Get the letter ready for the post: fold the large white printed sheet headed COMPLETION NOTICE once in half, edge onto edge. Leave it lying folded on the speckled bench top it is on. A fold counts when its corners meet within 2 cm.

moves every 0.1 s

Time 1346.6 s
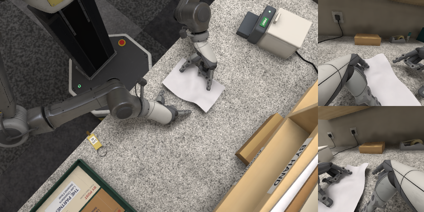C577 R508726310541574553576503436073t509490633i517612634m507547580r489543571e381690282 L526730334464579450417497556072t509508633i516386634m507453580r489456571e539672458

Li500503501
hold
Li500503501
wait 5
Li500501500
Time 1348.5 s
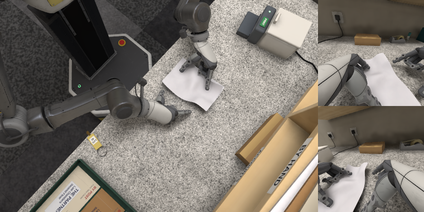C577 R508726310541574553576503436073t509490633i517612634m507547580r489543571e381690282 L526730334464579450417497556070t509508633i517390635m507453580r489456571e539672458

R500498501499500499500
R501492504496498494500 Li499497499
R502489508494496490500
R503492509494495491500
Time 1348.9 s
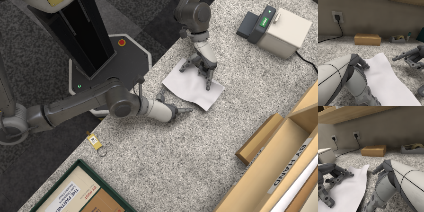C577 R509724312545574550578495438073t509490633i517612634m507547580r489543571e379692285 L526730334464579450417497556071t509508633i516388634m507453580r489456571e539672458

R505496508496496495500
R506499508499497498500
R505501507501498500500 Li499501500
R504501506502499502500
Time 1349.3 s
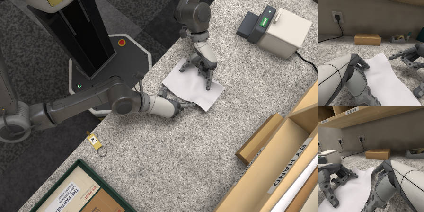C577 R511723315546573550581490442073t509490633i517612634m507547580r489543571e381693286 L526730334463579450417497556071t509508633i516387634m507453580r489456571e539672458

R504500506502501503500e511498495
R504499506502502504500e511499496 Li500501500
R504500505502502504500 Li500501501
hold
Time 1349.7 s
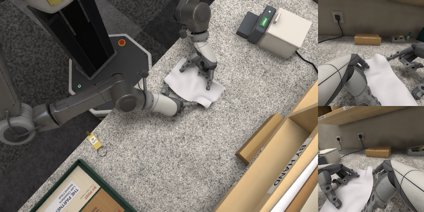C577 R513723316543574552580495440075t509489632i516613634m507547580r489543571e385692284 L526730334464579450417497556071t509507633i516388634m507453580r489456571e539672458

R501501503
Ri500499500 Li500502501
Rt500502500
Li501502501
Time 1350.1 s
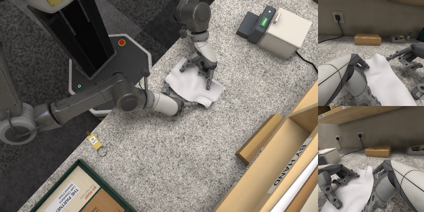C577 R513723317543574552580496440076t509489632i516613633m507547580r489543571e385692284 L526730334464579450417497556070t509507633i516388634m507453580r489456572e539672458

Rt501503501
Rt501504501i501498501
Rt501505501
Ri501497501
Ri501496501
Ri501495501
Ri501494502 Li499500500
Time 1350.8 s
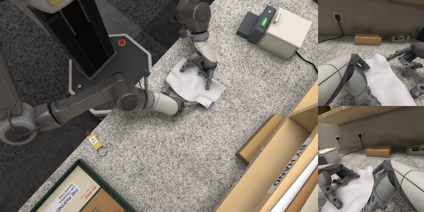C577 R513723317543574552580496440072t509492633i516612634m507547580r489543571e385692284 L526730334464579450417497556069t509507633i517390635m507453580r489456572e539672458

Ri501493502 Lr500501499
Ri501492503 Li499499500
Ri501491503 Li500499500
Ri500491502
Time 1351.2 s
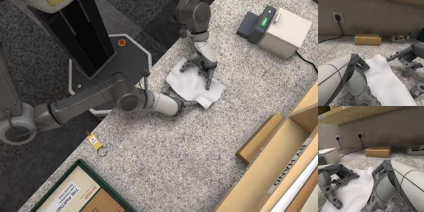C577 R513723317543574551580496440069t509492633i517608636m507547580r489543571e385692284 L526730334464579450417497556069t509507633i516389635m507453580r489457571e539672458

hold
hold
Ri501496501 Lr500500501
hold
hold
Lr500499500
Lm500499500
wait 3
Lm500501500
